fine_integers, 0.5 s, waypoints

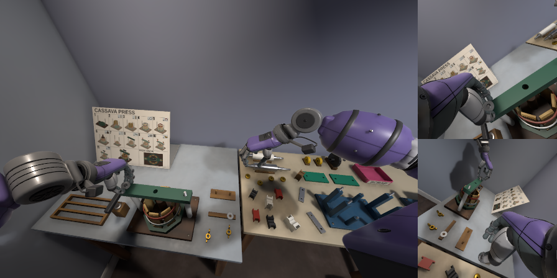R 411 -280 202, 0 1 -100, 50 87 1, 31, tips 15 23 125, 24 69 126, 6 70 125, -10 40 66. L 453 163 200, 0 0 -100, -92 40 0, 20, tips 15 -29 124, 24 -65 125, 6 -64 125, -10 -40 63. Base. Camera 138 -25 606, 73 -22 -65, -29 -96 0
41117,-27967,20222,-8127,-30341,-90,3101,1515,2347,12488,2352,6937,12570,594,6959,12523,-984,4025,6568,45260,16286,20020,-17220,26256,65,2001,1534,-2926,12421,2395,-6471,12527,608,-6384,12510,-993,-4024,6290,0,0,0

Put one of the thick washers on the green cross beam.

41102,-27954,20215,-8127,-30341,-89,3130,1445,2318,12493,2350,6941,12568,592,6963,12520,-982,4024,6577,45270,16300,19764,-17220,26257,65,1586,1499,-3174,12391,2364,-6278,12481,608,-6298,12482,-995,-4025,6282,-6,17,0
